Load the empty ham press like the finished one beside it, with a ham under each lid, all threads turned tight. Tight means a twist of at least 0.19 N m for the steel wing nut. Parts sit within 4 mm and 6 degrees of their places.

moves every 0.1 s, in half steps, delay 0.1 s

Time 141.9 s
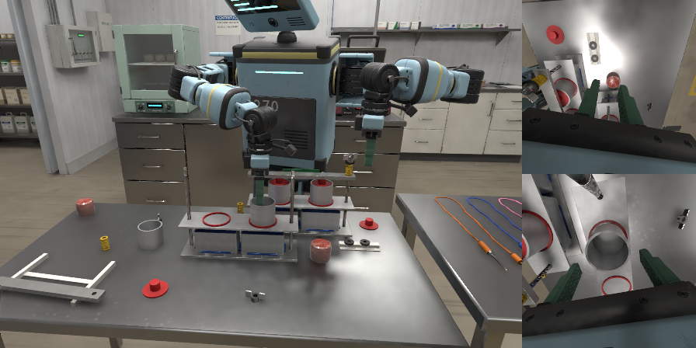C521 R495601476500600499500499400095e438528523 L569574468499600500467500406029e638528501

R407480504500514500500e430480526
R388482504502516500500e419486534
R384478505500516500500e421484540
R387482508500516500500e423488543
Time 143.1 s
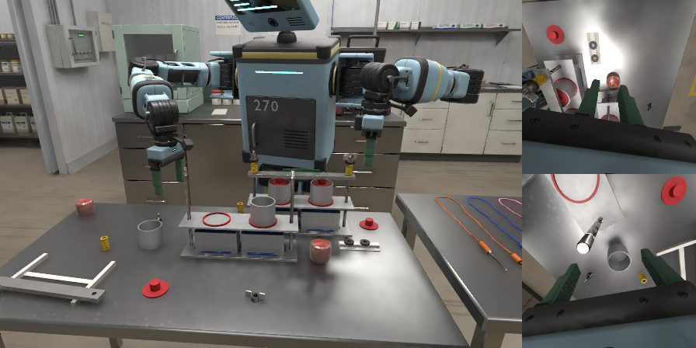C521 R428599482500600500465500406095e397523549 L569574468499600500467500406029e638528501

R435580510500516500500e485540516
R446584508500514500500e494542510
R459580507500512500500
R468564505500510500500
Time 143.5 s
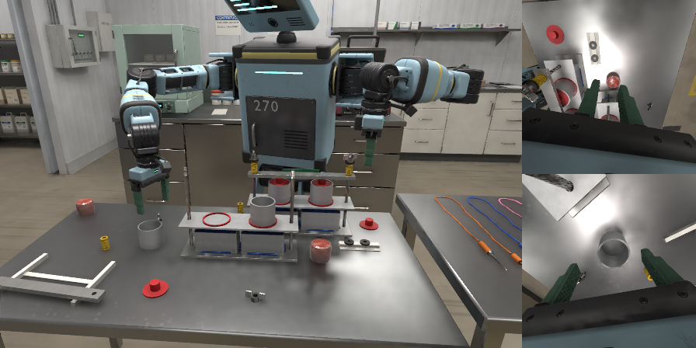C521 R414616484500600500455500411095e394531553 L569574468499600500467500406029e638528501

R479548505500508500500
R486528503498506500500
hold
hold
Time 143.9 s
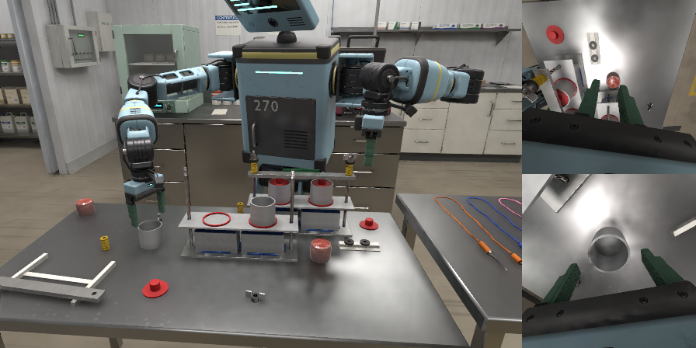C521 R410625485500600500450500413095e394537553 L569574468499600500467500406029e638528501

R502500500
hold
hold
R500510500
R500520500502500500500
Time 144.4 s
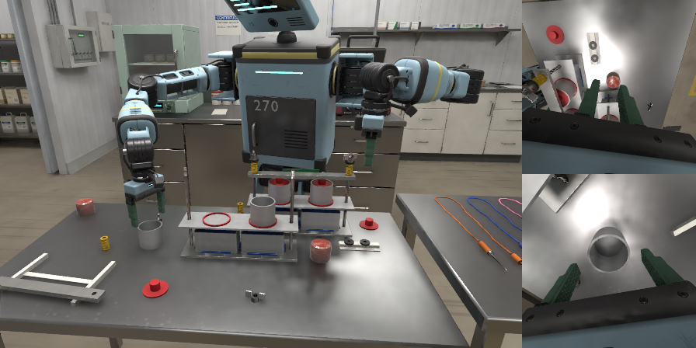C521 R410625485500600499450499413095e394537553 L569574468499600500467500406029e638528501

R500532500
R500538500
R500536500
R500530500
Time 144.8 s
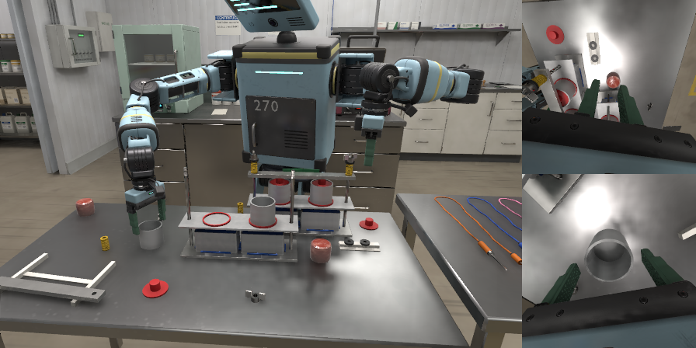C521 R410633485500600500450501413095e395541552 L569574468499600500467500406029e638528501

R500524500e508506492
R500518500e507504492
R500506498
hold
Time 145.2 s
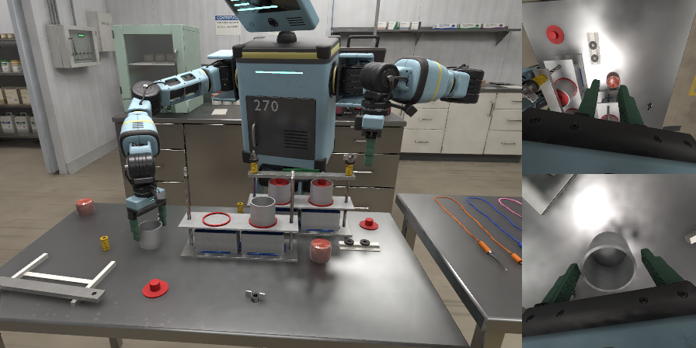C521 R410637485500600500450500413095e397544551 L569574468499600500467500406029e638528501

hold
R500500500500500500465
hold
hold
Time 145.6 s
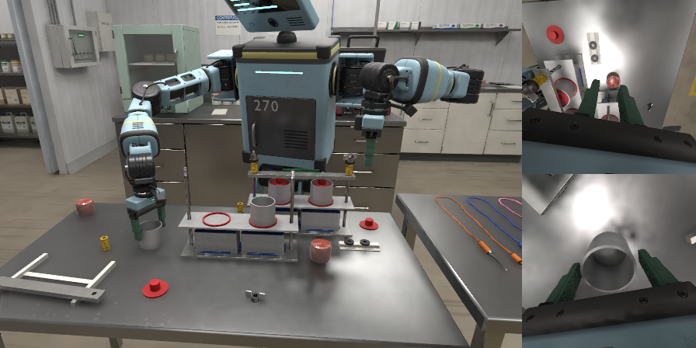C521 R410637485500600500450500413073e397544551 L569574468499600500467500406029e638528501

hold
hold
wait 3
R500472500
R502442502
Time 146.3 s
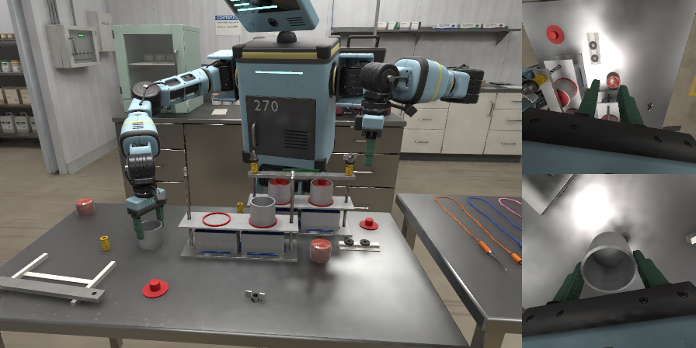C521 R410637485500600501450501413073e397544551 L569574468499600500467500406029e638528501

R512418508
R525410519
R539406528e478442523
R553410536e484442520
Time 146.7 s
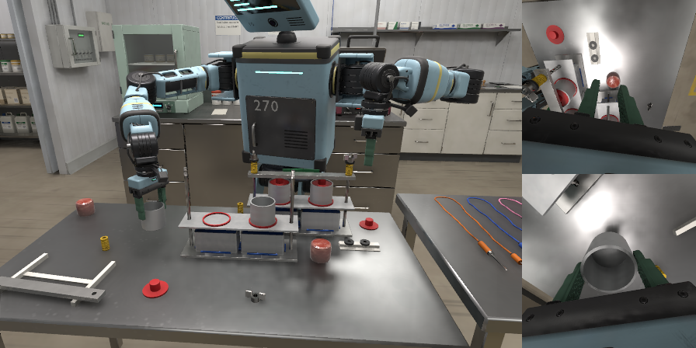C521 R414619488500600500450500413072e393535555 L569574468499600500467500406029e638528501

R566420539
R576430541502502500500
R588442538
R595452532500500500500
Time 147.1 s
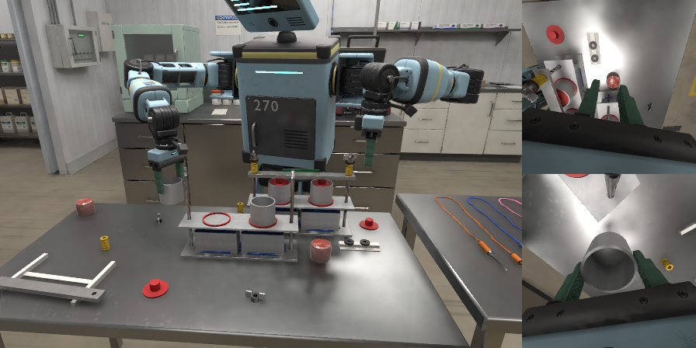C521 R429602496500600500450500414072e390525558 L569574468499600500467500406029e638528501

R597468522500498500500e525478466
R598482507e537482453
R591496486502496500500e547494443
R579504468500496500500e553504441
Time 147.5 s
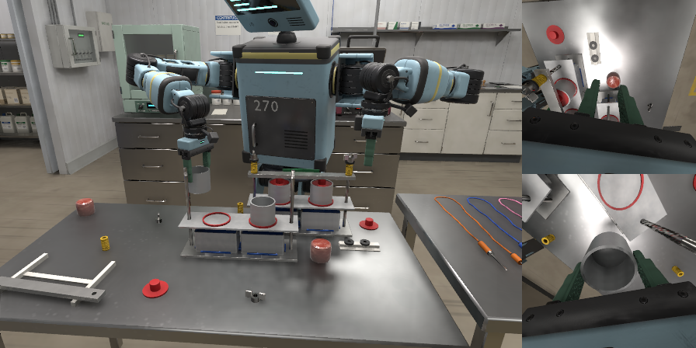C521 R450596499500600500451500413072e395520552 L569574468500600500467500406029e637528501

R563518451e555516443
R546526439e554522449
R529534434e550526456
R515538435e544528466
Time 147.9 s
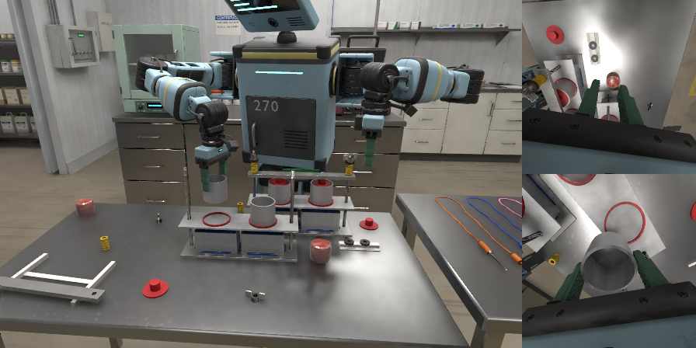C521 R463601488500600501452500412072e407523539 L569574468500600500467500406029e638528501

R505534448500502498500
R500524461498504498500
R498512480498502500500
R499502494
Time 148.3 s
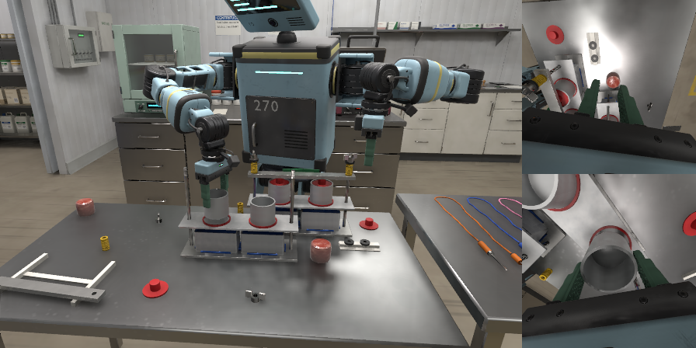C521 R464608478500600500450500413072e415529533 L569574468500600500467500406029e638528501

hold
hold
R500504500
R500510500502500500500
R500514500
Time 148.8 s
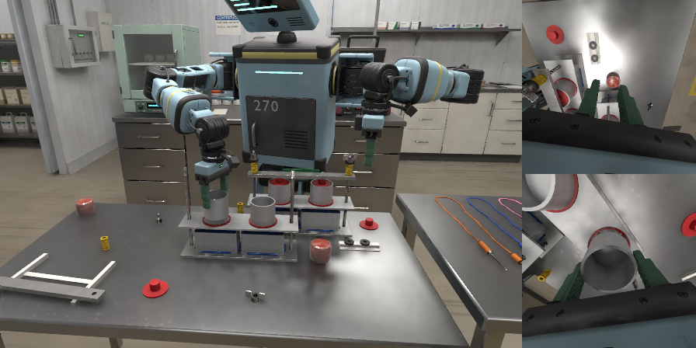C521 R464608478500600500450500413072e415529533 L569574468499600500467500406029e638528501

R500514500
R500512500
R500510500
hold
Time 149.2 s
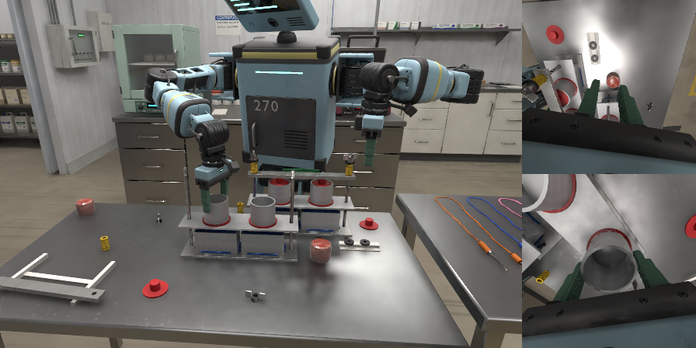C521 R464611478500600501451501413072e416531532 L569574468499600500467500406029e638528501

hold
hold
R500500500500500500513
hold
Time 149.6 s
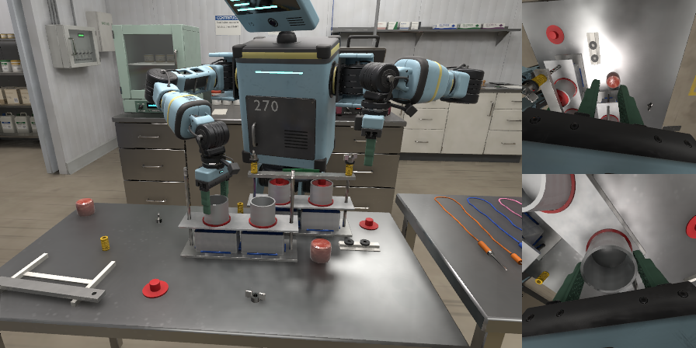C521 R464612478500600501451501413074e416532532 L569574468499600500467500406029e638528501

hold
hold
R500486500
R500458500
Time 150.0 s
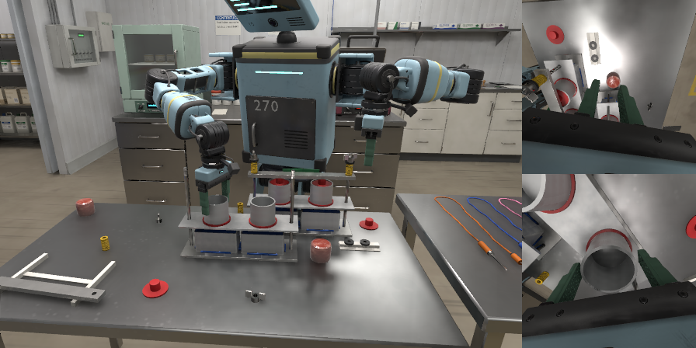C521 R464612478500600501451501413085e416532532 L569574468499600500467500406029e638528501

R496444499500500500494
R492452500e493468506
R474462502
R447460501
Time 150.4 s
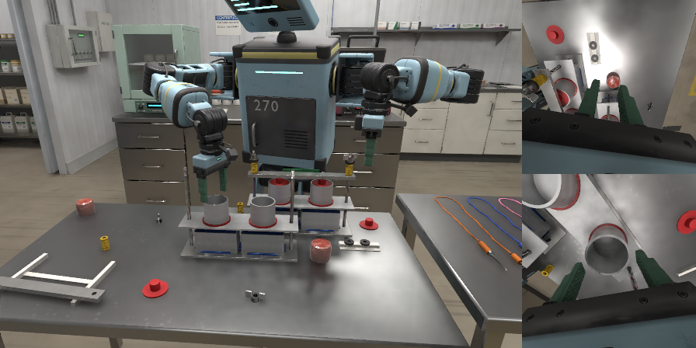C521 R462601477500600501451501413079e415526533 L569574468499600500467500406029e638528501

R422466509500498500500
R406474519
R398486529e439488556
R394498538e438492563
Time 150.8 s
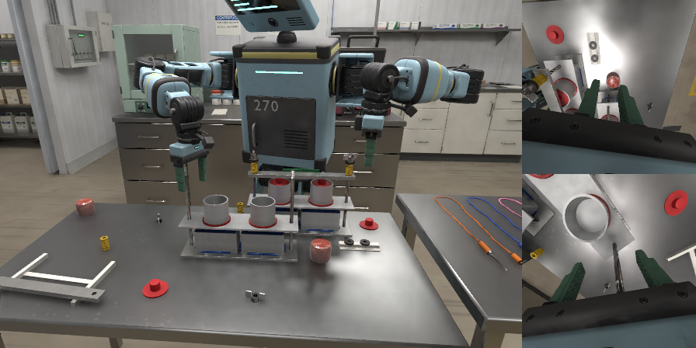C521 R444595480500600500451501413079e405523541 L569574468499600500467500406029e638528501

R395508543e441500566
R396518547e446508569
R398522549e450510570
R401528552e456514569
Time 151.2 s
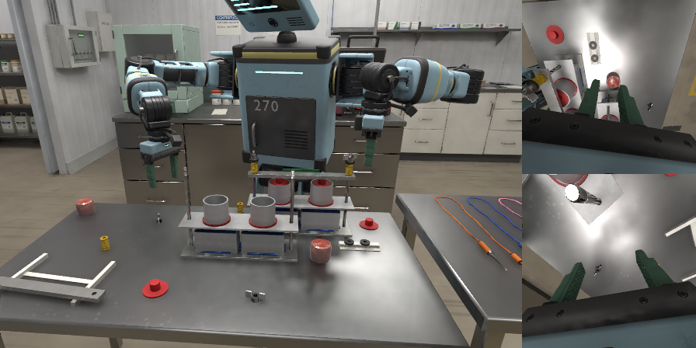C521 R421597490500600500451500413079e392522556 L569574468499600500467500406029e638528501

R401534552e462516568
R400532550e467516566
R401536552e473516565
R399538553500502500500e476516560
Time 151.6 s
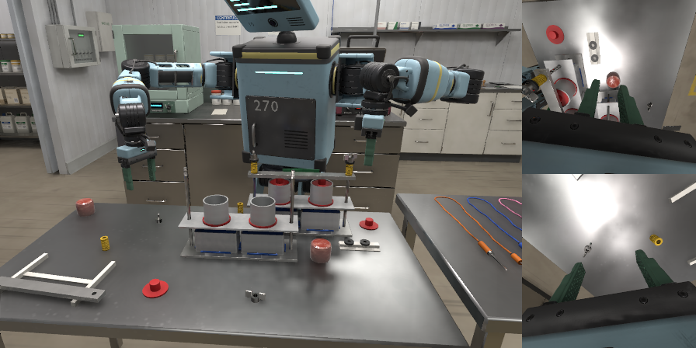C521 R400604502500600501451501413079e383525571 L569574468499600500467500406029e638528501

R400534550e481514555
R400536550
R400532548
R400536550
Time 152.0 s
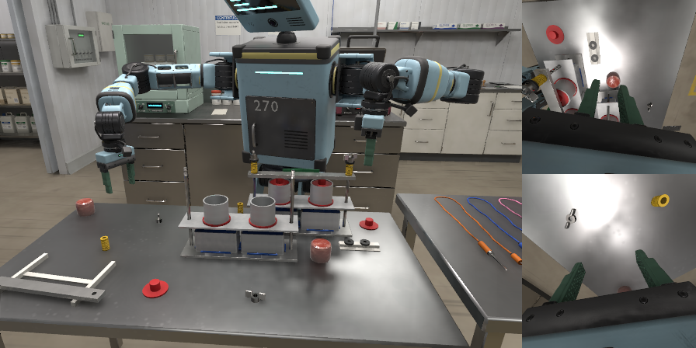C521 R378612513500600500451500413079e379529584 L569574468499600500467500406029e638528501

R399536551
R399536551e496512521
R402536550e499512513
R402534548e501518506
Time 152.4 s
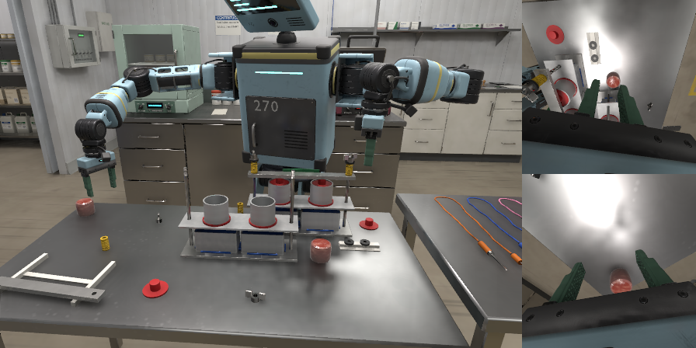C521 R355620525501600500451501413079e378533591 L569574468499600500467500406029e638528501

R411532544e503520497
R425528539
R443522529
R458516522
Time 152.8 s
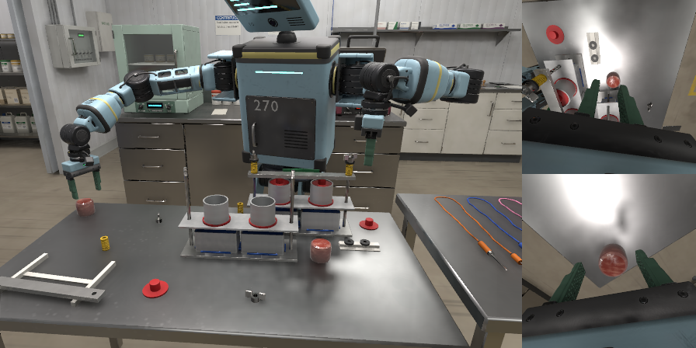C521 R337626534500600500451500413079e378537590 L569574468499600500467500406029e638528501

R476508511
R491504504
R498502500
hold
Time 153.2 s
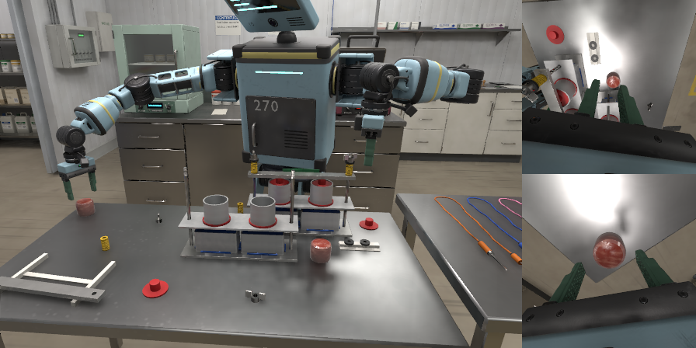C521 R333628536500600500451500413079e379540588 L569574468499600500467500406029e638528501

hold
R500510500
R498522500500502500500
R500532500
R500536500
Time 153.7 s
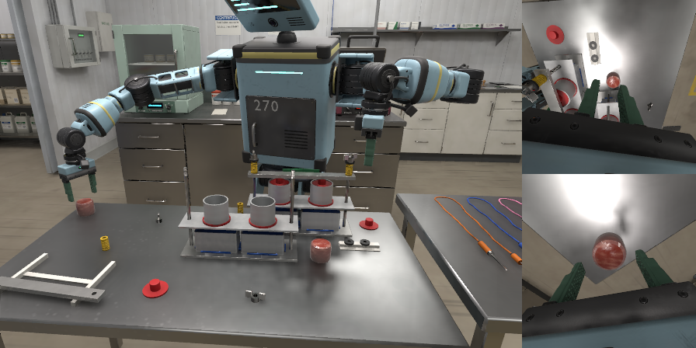C521 R333630536500600500450500413079e379541587 L569574468499600500467500406029e638528501

R500532500
R500522500
R500512500
hold
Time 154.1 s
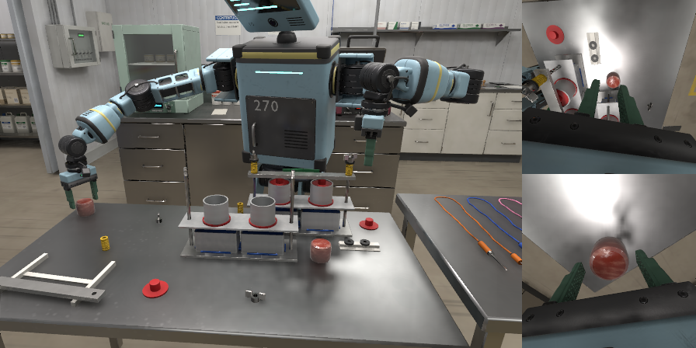C521 R333637536500600500450500413079e380546584 L569574468499600500467500406029e638528501

hold
R500500500500500500497
hold
hold
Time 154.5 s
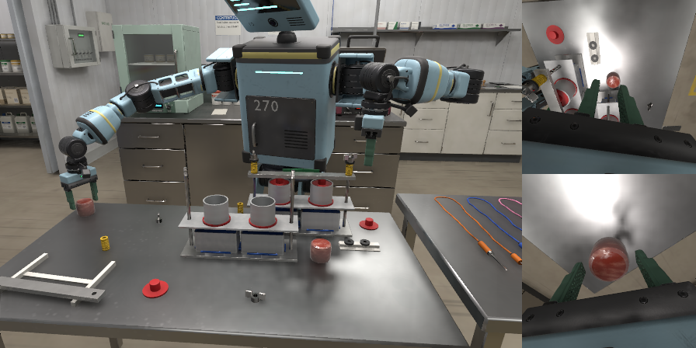C521 R333637536500600500450500413076e381546584 L569574468499600500467500406029e638528501

R500500500500500500497
hold
R500500500500500500497
hold
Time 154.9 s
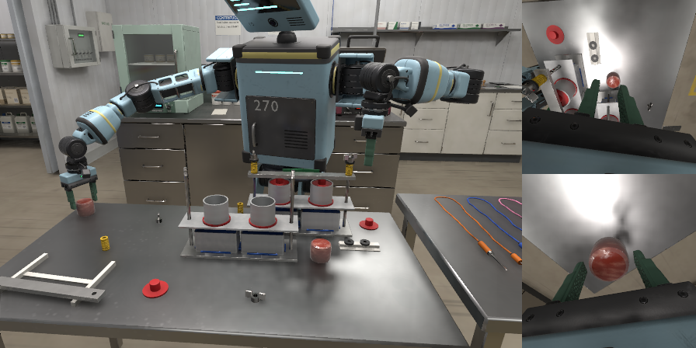C521 R333637536500600500450500413070e381546584 L569574468499600500467500406029e638528501

R500500500500500500497
hold
R500500500500500500497
hold
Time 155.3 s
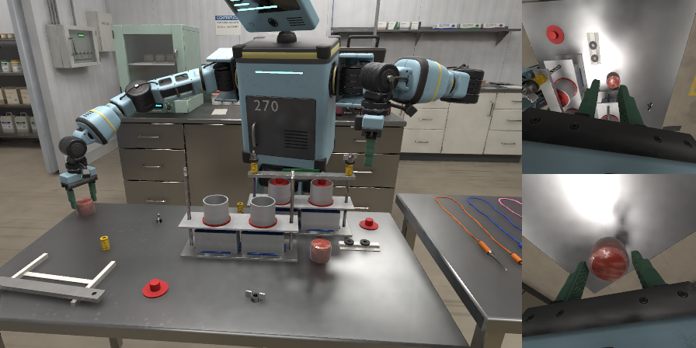C521 R333637536500600500450500413064e381546584 L569574468499600500467500406029e638528501

R500500500500500500497
hold
R500500500500500500497
hold
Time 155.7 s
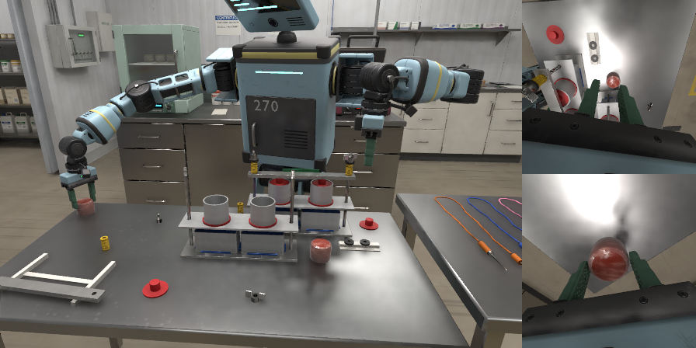C521 R333637536500600500450500413058e381546584 L569574468499600500467500406029e638528501

R500500500500500500497
hold
R500500500500500500497
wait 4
R502472500
